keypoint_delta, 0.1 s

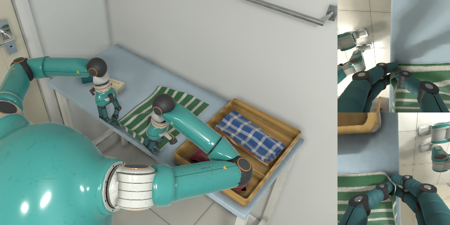R -46 940 828, -15 98 12, -65 -1 -76, 0, tips 0 -6 146, 12 4 146, -12 3 147. L -212 940 964, 16 98 -14, 66 0 75, 0, tips 0 6 146, 12 -1 145, -12 -3 147. Base. Camera 966, 1 68 73, 100 -1 0

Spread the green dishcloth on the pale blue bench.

R503484502505499506504501507t500519490i500488494m500486493 L503484503504499507504501507t500482491i500509495m500514493 B500500500
